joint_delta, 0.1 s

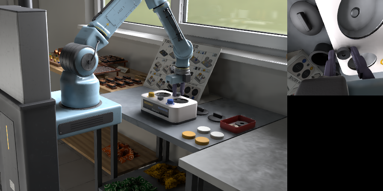R joints -6 44 -22 113 24 34 45, 526 -84 93, 1 1 -100, -100 6 -1, 32. Torso joints 511. Base. Camera -598 -1191 556, 61 74 -29, 78 -63 2

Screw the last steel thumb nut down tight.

R508497513502485494467486
